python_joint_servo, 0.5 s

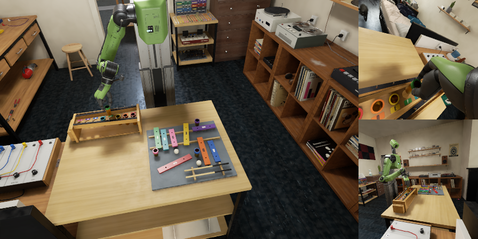R joints -7 31 129 -98 57, 402 -330 201, 1 0 -100, 69 -73 0, 14, tips 16 27 124, 15 66 125, 7 45 62, -10 43 56. Torso joints 843. Base. Camera 1441 -61 981, -73 11 -68, 17 98 -3
arm.servo_j([-0.119, 0.534, 2.247, -1.713, 0.993])
arm.gripper.move(0.014)
arm.move_thumb(0.016, 0.027, 0.124)
arm.move_index(0.015, 0.066, 0.125)
arm.move_middle(0.007, 0.045, 0.062)
arm.move_ring(-0.010, 0.043, 0.056)
torso.move(0.843)
base.move(0.000, 0.000, 0.000)

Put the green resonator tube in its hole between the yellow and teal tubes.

arm.servo_j([-0.180, 0.533, 2.193, -1.591, 0.981])
arm.gripper.move(0.001)
arm.move_thumb(0.020, 0.068, 0.104)
arm.move_index(0.023, 0.025, 0.103)
